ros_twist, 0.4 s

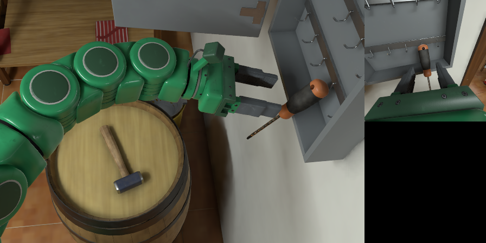R 626 -119 733, 56 -80 -21, -80 -59 9, 54. Camera 219 -220 1307, 41 28 -87, 62 -78 4

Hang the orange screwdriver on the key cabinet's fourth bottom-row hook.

twist: {linear: {x: -0.086, y: 0.122, z: 0.035}, angular: {x: 0.00, y: 0.00, z: 0.00}}
gripper: {position: 0.054}
